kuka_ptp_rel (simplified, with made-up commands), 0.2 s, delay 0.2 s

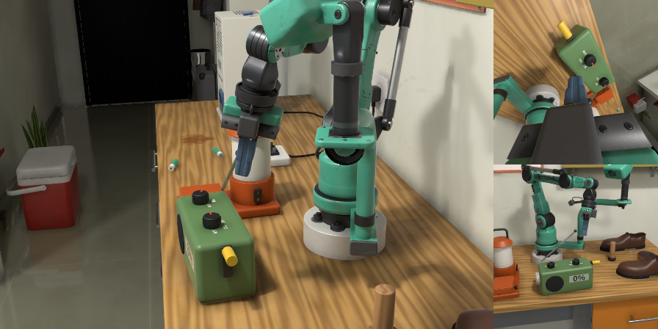R joints -64 -18 93 -13 90 -25, 142 194 1069, 21 -10 -97, 98 -1 21, 0. Camera -6 994 1366, 17 -93 -34, -99 -17 -3

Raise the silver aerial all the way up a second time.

PTP_REL {A1 -0.95, A2 5.22, A3 6.69, A4 -1.75, A5 4.43, A6 7.23}
GRIP(0.3)
